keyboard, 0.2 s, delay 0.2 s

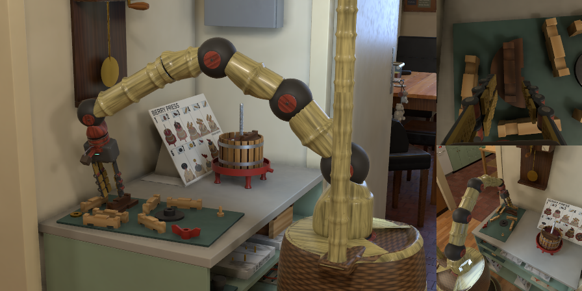R -325 634 2022, 14 93 33, 92 0 -40, 40. Base. Camera 715, 0 24 97, 100 0 0

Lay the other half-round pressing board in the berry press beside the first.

> d2 f15 w5 x40
